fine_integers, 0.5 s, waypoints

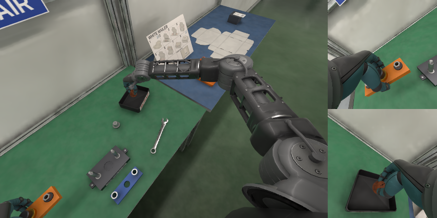R 671 -349 96, 0 0 -100, 100 1 0, 18, tips 15 28 124, 24 61 125, 6 61 125, -10 43 56. L 485 215 193, 3 0 -100, -100 -2 -3, 44, tips 16 -15 125, 25 -74 126, 7 -74 126, -10 -43 56. Base. Camera 204 -55 699, 35 -43 -83, -78 -63 0
67065,-34921,9595,22144,22269,61,1834,1471,2761,12415,2408,6055,12478,573,6135,12507,-983,4270,5562,48497,21491,19295,-22271,21885,-282,4389,1578,-1482,12451,2450,-7359,12573,688,-7382,12574,-998,-4318,5597,0,0,0

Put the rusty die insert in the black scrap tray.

67279,-35032,9007,22131,22239,81,348,1580,4434,11926,2293,5430,12272,548,5264,12129,-981,4273,5555,48610,21470,19672,-22273,21886,-297,2937,1870,-4900,11545,2166,-5603,12118,584,-5589,11885,-997,-4326,5600,0,11,0
